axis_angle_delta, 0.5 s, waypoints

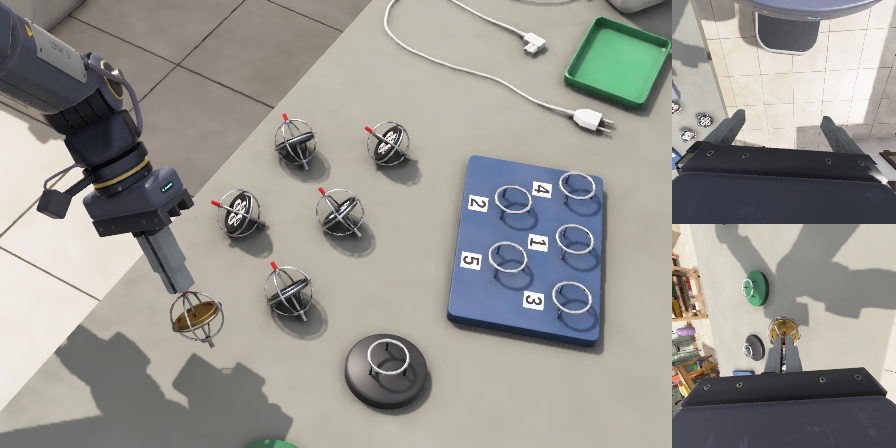R 386 -389 114, -8 -63 -77, -17 77 -62, 4. L 372 -8 310, 0 0 -100, 0 100 0, 110. Camera -130 -923 1080, 54 36 -76, 61 -79 7

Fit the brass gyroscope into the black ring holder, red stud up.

right position: 9.1 -15.9 3.4; rotation: 0.99 -0.12 0.00 29.2; gripper: 0.0
left position: 0.0 0.0 0.0; rotation: -0.36 -0.93 -0.02 0.1
